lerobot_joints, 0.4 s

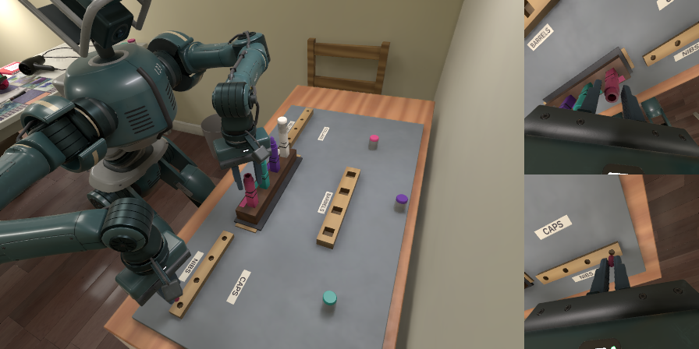R joints 114 70 -112 104 -82 89 42, 429 -371 75, -1 0 -100, -17 -98 0, 10. L joints 102 -6 -89 66 101 -95 -154, 460 -99 131, 0 1 -100, -73 -69 0, 35. Torso joints 292. Base. Camera 752 -512 604, -39 63 -67, 89 43 -11
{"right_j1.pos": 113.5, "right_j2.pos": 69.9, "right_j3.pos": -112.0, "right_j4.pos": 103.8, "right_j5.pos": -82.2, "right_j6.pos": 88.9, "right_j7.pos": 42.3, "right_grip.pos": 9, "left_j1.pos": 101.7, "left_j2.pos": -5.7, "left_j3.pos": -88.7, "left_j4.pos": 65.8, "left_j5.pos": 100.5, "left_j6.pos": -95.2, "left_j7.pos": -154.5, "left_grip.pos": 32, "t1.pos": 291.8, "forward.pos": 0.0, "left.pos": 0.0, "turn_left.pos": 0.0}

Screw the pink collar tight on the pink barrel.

{"right_j1.pos": 113.5, "right_j2.pos": 69.9, "right_j3.pos": -112.0, "right_j4.pos": 103.8, "right_j5.pos": -82.2, "right_j6.pos": 88.8, "right_j7.pos": 42.3, "right_grip.pos": 0, "left_j1.pos": 102.9, "left_j2.pos": -5.7, "left_j3.pos": -90.7, "left_j4.pos": 65.8, "left_j5.pos": 102.6, "left_j6.pos": -93.7, "left_j7.pos": -109.2, "left_grip.pos": 32, "t1.pos": 291.8, "forward.pos": -0.1, "left.pos": 0.1, "turn_left.pos": 0.0}
